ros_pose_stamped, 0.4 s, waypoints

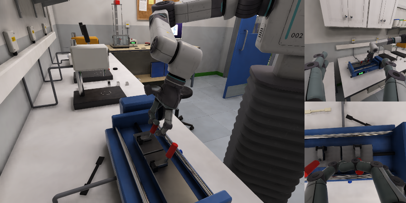R 472 -471 1002, 26 -27 -93, -71 -71 0, 27, tips 0 -29 139, 12 -19 109, -12 51 147. L 442 96 1350, 38 -92 -7, -93 -38 -4, 126, tips 0 75 145, 12 -74 147, -12 -74 147. Camera 888 -318 1316, -83 -33 -44, -38 92 3
right_pose: {position: {x: 0.4722, y: -0.4715, z: 1.0024}, orientation: {x: 0.907, y: -0.376, z: 0.174, w: 0.074}}
right_gripper: {position: 0.0275}
right_thumb: {thumb_x: 0.0000, thumb_y: -0.0286, thumb_z: 0.1387}
right_index: {index_x: 0.0115, index_y: -0.0190, index_z: 0.1093}
right_middle: {middle_x: -0.0115, middle_y: 0.0509, middle_z: 0.1466}
left_pose: {position: {x: 0.4423, y: 0.0961, z: 1.3498}, orientation: {x: 0.600, y: -0.419, z: 0.572, w: 0.369}}
left_gripper: {position: 0.1261}
left_thumb: {thumb_x: 0.0000, thumb_y: 0.0752, thumb_z: 0.1454}
left_index: {index_x: 0.0115, index_y: -0.0741, index_z: 0.1465}
left_middle: {middle_x: -0.0115, middle_y: -0.0741, middle_z: 0.1465}

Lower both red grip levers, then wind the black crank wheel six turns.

right_pose: {position: {x: 0.4278, y: -0.4747, z: 1.0607}, orientation: {x: 0.906, y: -0.372, z: 0.180, w: 0.093}}
right_gripper: {position: 0.0265}
right_thumb: {thumb_x: 0.0000, thumb_y: -0.0285, thumb_z: 0.1396}
right_index: {index_x: 0.0115, index_y: -0.0202, index_z: 0.1063}
right_middle: {middle_x: -0.0115, middle_y: 0.0507, middle_z: 0.1466}
left_pose: {position: {x: 0.4424, y: 0.0966, z: 1.3498}, orientation: {x: 0.600, y: -0.419, z: 0.573, w: 0.369}}
